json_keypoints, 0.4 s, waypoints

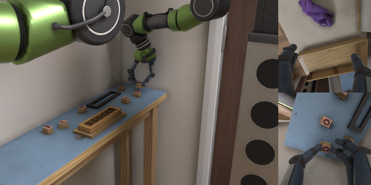R 432 -289 44, 13 10 -99, 85 49 16, 23, tips 0 -15 147, 12 33 147, -12 18 148. L 282 727 218, 4 2 -100, 94 -33 3, 126, tips 0 75 145, 12 -74 147, -12 -74 147. Base. Camera -194 788 484, 47 -80 -37, -86 -51 0
{"right": {"points": [417.2, -301.2, 162.0, 414.0, -299.9, 40.1, 450.7, -278.6, 46.9], "thumb": [0.0, -14.8, 146.8], "index": [11.5, 32.8, 146.5], "middle": [-11.5, 17.7, 148.2]}, "left": {"points": [277.5, 725.1, 338.2, 350.8, 702.8, 220.4, 213.2, 751.7, 216.1], "thumb": [0.0, 75.2, 145.4], "index": [11.5, -74.1, 146.5], "middle": [-11.5, -74.1, 146.5]}, "base": [0.0, 0.0, 0.000]}

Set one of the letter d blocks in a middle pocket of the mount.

{"right": {"points": [343.1, -223.7, 175.8, 408.4, -211.3, 74.9, 426.7, -198.9, 92.2], "thumb": [0.0, -7.7, 144.6], "index": [11.5, 32.9, 146.5], "middle": [-11.5, 8.0, 145.2]}, "left": {"points": [276.7, 724.9, 338.6, 350.3, 702.7, 221.0, 212.7, 751.6, 216.4]}, "base": [0.0, 0.1, 0.000]}
